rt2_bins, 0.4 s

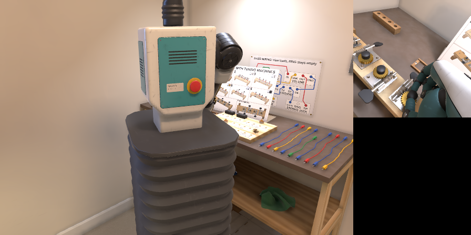R 603 -248 72, 22 20 -95, 70 -72 1, 5, tips 18 32 107, 18 60 109, 7 44 67, -10 42 59, -22 41 54. Base. Camera -743 209 510, 90 -26 -35, -29 -96 -2

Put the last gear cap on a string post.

0 128 128 122 128 128 128 255 128 128 128 128 128 128 128 128 128 128 128 128 128 128 128 128 128 128
